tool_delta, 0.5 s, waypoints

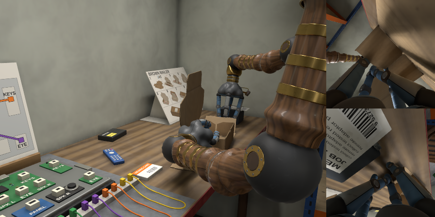R 323 353 1366, -15 96 -22, -35 -26 -90, 0, tips 0 25 163, 32 5 189, -1 32 189, -32 4 190. L 168 329 1014, 45 13 88, -5 99 -12, 0, tips 0 -26 162, 32 -6 190, -1 -34 190, -32 -4 190. Base. Camera 401, 0 22 98, 100 -1 0

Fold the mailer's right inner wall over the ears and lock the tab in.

R501543525486500500500t500501498i499500500m500499499 L501509501503501500500t500499499i502509500m500501500r502510500 B500500501
